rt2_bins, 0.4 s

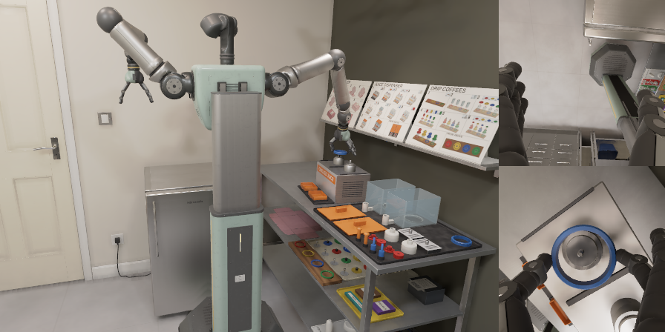R 302 -754 254, 30 -16 -94, -60 -80 -6, 72, tips 0 -44 145, 23 81 144, 0 46 147, -23 89 140. L 391 399 564, 0 0 -100, 0 -100 0, 126, tips 0 76 145, 23 -74 147, 0 -74 147, -23 -74 147. Base. Camera -1503 357 728, 92 -28 -27, -28 -96 1

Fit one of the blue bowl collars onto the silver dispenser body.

0 129 129 125 127 128 128 140 128 128 128 128 128 128 128 128 128 128 128 128 128 128 128 128 128 128 0 128 128 128 128 128 128 128 128 128 128 128 128 128 128 128
